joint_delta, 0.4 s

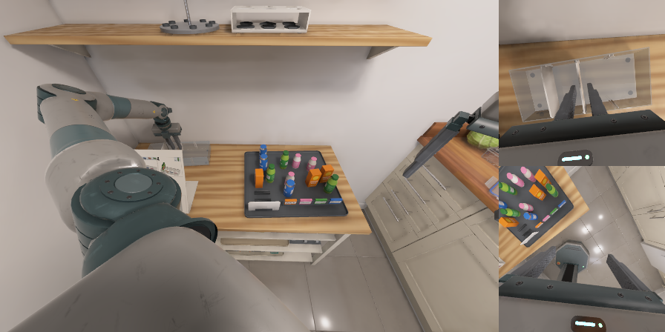R joints 120 28 -97 108 -63 89 -102, 515 -86 456, 0 0 -100, 0 -100 0, 128. L joints 64 95 -98 70 -79 50 22, 333 878 89, 11 13 -99, 75 -66 0, 28. Torso joints 816. Base. Head 45 47. Camera 111 60 721, 48 48 -73, 71 -71 0

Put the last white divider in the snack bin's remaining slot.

R500499500499500500499500 L538541535701371582542500 B500500500 E499500
